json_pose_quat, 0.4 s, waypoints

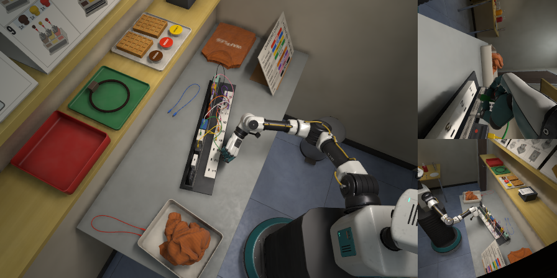R 489 -426 120, 67 9 -73, -1 99 12, 4, tips 18 33 106, 19 59 108, 6 45 62, -10 43 56, -22 42 51. Base. Camera 560 107 1352, 0 -45 -89, -100 -3 2
{"arm": {"position": [0.489, -0.426, 0.120], "rotation": [0.361, 0.017, 0.931, 0.057], "gripper": 0.004, "thumb": [0.018, 0.033, 0.106], "index": [0.019, 0.059, 0.108], "middle": [0.006, 0.045, 0.062], "ring": [-0.010, 0.043, 0.056], "little": [-0.022, 0.042, 0.051]}, "base": [0.000, 0.000, 0.000]}

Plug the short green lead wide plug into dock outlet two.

{"arm": {"position": [0.544, -0.435, 0.120], "rotation": [0.508, 0.028, 0.861, -0.011], "gripper": 0.000, "thumb": [0.019, 0.042, 0.102], "index": [0.020, 0.050, 0.103]}}
